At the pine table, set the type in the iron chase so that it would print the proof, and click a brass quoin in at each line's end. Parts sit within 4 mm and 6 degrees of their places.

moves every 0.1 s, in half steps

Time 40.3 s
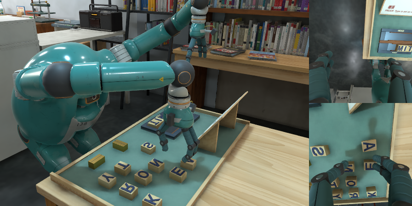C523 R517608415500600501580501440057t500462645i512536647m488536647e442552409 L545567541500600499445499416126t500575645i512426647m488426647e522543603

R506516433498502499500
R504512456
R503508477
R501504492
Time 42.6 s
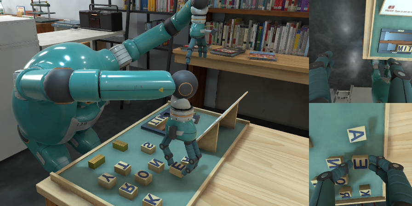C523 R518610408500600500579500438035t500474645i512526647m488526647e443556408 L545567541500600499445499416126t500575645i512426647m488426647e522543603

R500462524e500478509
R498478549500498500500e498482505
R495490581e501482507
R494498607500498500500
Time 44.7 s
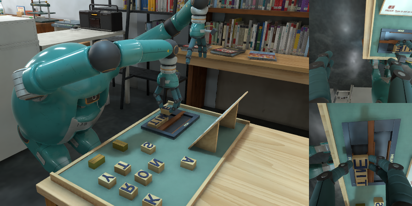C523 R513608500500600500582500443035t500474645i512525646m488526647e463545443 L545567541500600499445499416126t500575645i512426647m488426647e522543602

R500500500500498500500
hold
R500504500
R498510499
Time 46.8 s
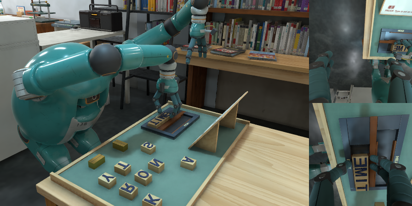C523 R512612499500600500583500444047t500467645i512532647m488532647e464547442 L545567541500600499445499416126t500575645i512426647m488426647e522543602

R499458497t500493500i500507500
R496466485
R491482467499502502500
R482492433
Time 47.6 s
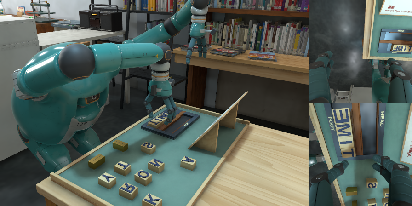C523 R504606468500600500581500442058t500462645i512537647m488537647e449543421 L545567541500600499445499416126t500575645i512426647m488426647e522543603

R465506377499504502500
R470512390
R474516407499502502500
R480516432
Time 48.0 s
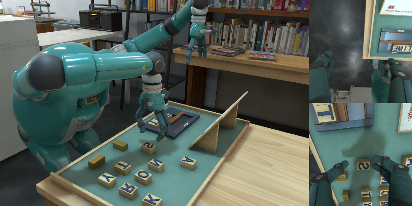C523 R498609445500600500580500440058t500462645i512537647m488537647e435547406 L545567541500600499445499416126t500575645i512426647m488426647e522543602

R487512455500502500500
R495508478
hold
R500500500
R500500500
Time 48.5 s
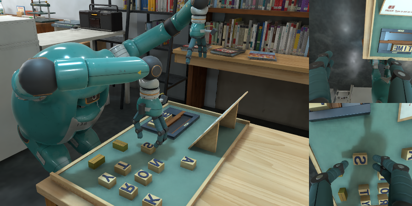C523 R496610441500600500579500439058t500462645i512537647m488537647e432548403 L545567541500600499445499416126t500575645i512426647m488426647e522543602

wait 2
R498508499t500505500i500495500m500495500
R498514499
R498520499500502500500t500505500i500495500m500495500
R498524499t500505500i500495500m500495500e500500500
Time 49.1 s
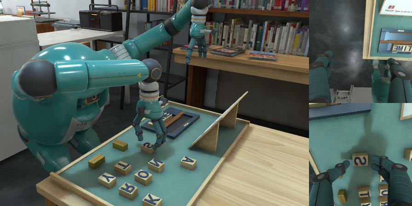C523 R496613441500600500579500439049t500466645i512533647m488533647e432550403 L545567541500600499445499416126t500575645i512426647m488426647e522543602

R498520499t500505500i500495500m500495500
R499510502t500505500i500494500m500494500
Rt500505500i500494500m500494500
R500502500t500505500i500494500m500494500
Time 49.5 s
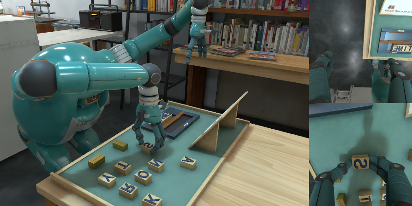C523 R496616441500600500579500439039t500472645i512527647m488527647e432550403 L545567541500600499445499416126t500575645i512426647m488426647e522543602

Rt500500501i500498500m500494500
Rt500506499i500495499m500495499
Rt500512496i500491497m500491497
R500500500t500518494i500487496m500488496
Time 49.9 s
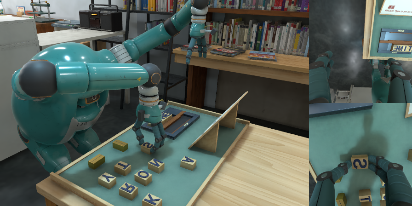C523 R496616441500600500579500439036t500472646i512525647m488525647e432550403 L545567541500600499445499416126t500575645i512426647m488426647e522543602

R500490500
R500478500t500518494i500487496m500487496
R502464501
R504456506
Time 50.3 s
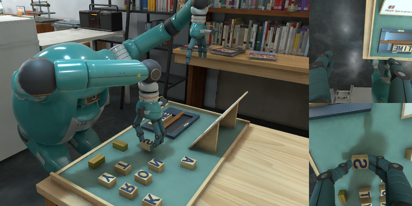C523 R496612441500600500579500439035t500473645i512525647m488525647e431548403 L545567541500600499445499416126t500575645i512426647m488426647e522543602

R513462521
R523478541500498500500
R539492565498494499500
R549500586498494499500e569492557
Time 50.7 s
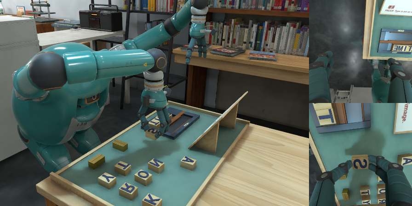C523 R501606450500600500580500440035t500473645i512525647m488525647e438546409 L545567541500600500445500416126t500575645i512426647m488426647e522543602

R553506592500494500500e572496565
R549508586500496500500e565502564
R538508567500496500500e549504552
R527506547
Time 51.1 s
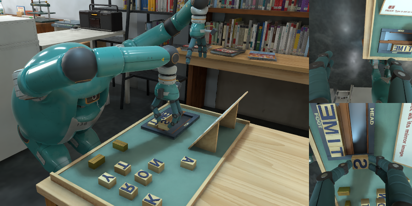C523 R511608468499600499582500443034t500473645i512525647m488525647e452546422 L545567541500600500445500416126t500575645i512426647m488426647e522543602

R516504527501498498500
R508502512
hold
hold
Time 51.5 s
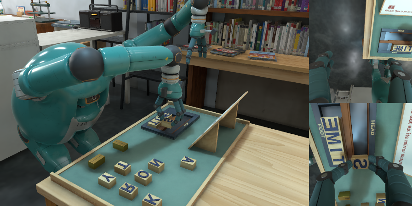C523 R513608472500600500583500444034t500473645i512525647m488525647e455546425 L545567541500600500445500416126t500575645i512426647m488426647e522543602

R500500500
hold
R500502500
R503506499
R504510500
R504512500499500497500
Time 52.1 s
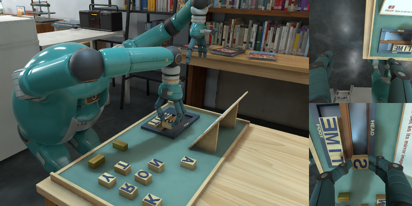C523 R514609472500600500583500444034t500473645i512525647m488525647e455547425 L545567541500600499445499416126t500575645i512426647m488426647e522543602

R502516501
R500518500500500500500
R498518499
R499514497
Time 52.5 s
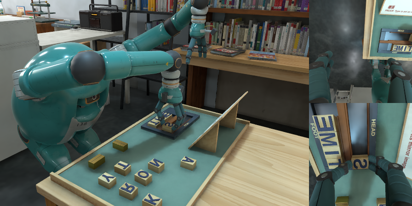C523 R514613472501600499583499444034t500473645i512525647m488525647e455549425 L545567541500600499445499416126t500575645i512426647m488426647e522543602

R499512497
hold
R500504500
hold
